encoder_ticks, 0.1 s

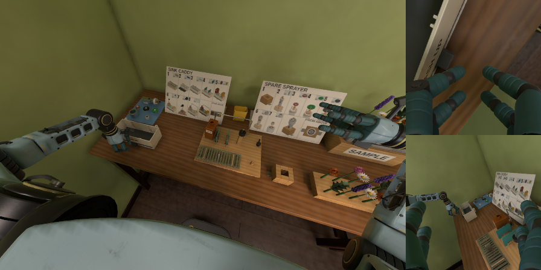R joints 16 28 22 102 -71 91 -119, 478 -247 421, 31 95 -7, 86 -31 -41, 112, tips 19 -66 131, 19 66 131, -19 66 131, -19 -66 131. L joints 6 76 -27 86 77 -67 29, 389 517 80, 1 0 -100, -89 -45 -1, 20, tips 19 18 131, 19 -18 131, -19 -18 131, -19 18 131. Torso joints 866. Base. Camera 125 20 697, 58 15 -80, 25 -97 0
2234,2366,2300,3214,1235,3082,699,112,19,-66,131,19,66,131,-19,66,131,-19,-66,131,2115,2915,1737,3023,2923,1280,2381,20,19,18,131,19,-18,131,-19,-18,131,-19,18,131,866,0,0,2048

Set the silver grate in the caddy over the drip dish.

2234,2366,2301,3213,1235,3082,699,112,19,-66,131,19,66,131,-19,66,131,-19,-66,131,2037,2970,1746,3188,2913,1371,2647,24,19,20,131,19,-20,131,-19,-20,131,-19,20,131,866,0,0,2048
